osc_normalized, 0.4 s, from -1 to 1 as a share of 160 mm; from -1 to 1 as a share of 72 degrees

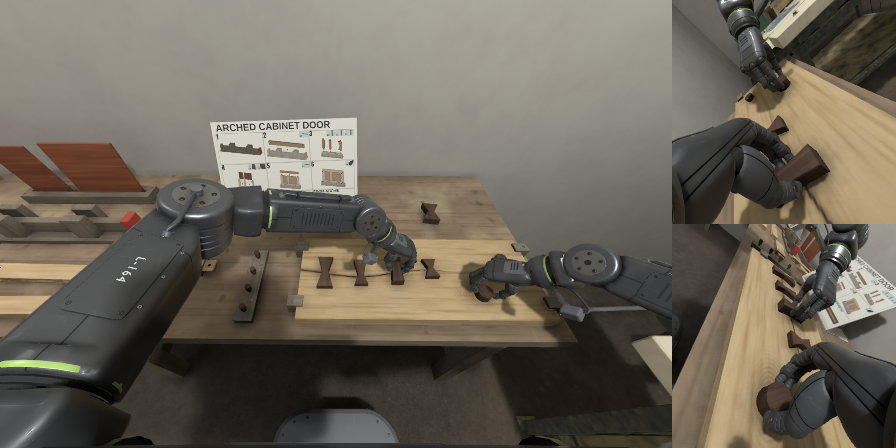R 395 -352 55, 2 0 -100, 51 86 1, 30, tips 12 17 104, 19 58 105, 6 59 105, -9 35 48, -18 35 43. L 458 -157 55, -3 0 -100, -1 100 0, 18, tips 13 -22 104, 20 -52 106, 5 -54 105, -8 -36 47, -18 -35 43. Base. Head 0 48. Camera 132 -3 583, 67 0 -74, 0 -100 0

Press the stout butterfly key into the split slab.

[0.000, 0.000, -0.054, 0.000, 0.000, 0.000, 0.64, 0.009, 0.001, 0.003, 0.000, 0.000, 0.000, -0.006, -0.002, 0.000, 0.000, 0.000, 0.000, 0.000, 0.000, 0.000, 0.001, 0.000, -0.056, 0.000, 0.000, 0.000, 0.92, 0.000, 0.000, 0.000, 0.000, 0.000, 0.000, 0.000, 0.000, 0.000, 0.000, 0.000, 0.000, 0.000, 0.000, 0.000, 0.000, 0.000, 0.000, 0.000, 0.000]
